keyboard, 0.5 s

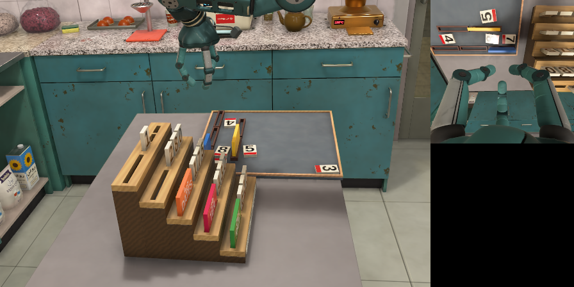R -58 406 1131, 0 100 0, -62 0 -79, 30, tips 0 -23 152, 20 12 153, -20 12 152. Base. Camera 644, -3 46 89, 100 6 0

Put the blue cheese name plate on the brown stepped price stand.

> d1 f15
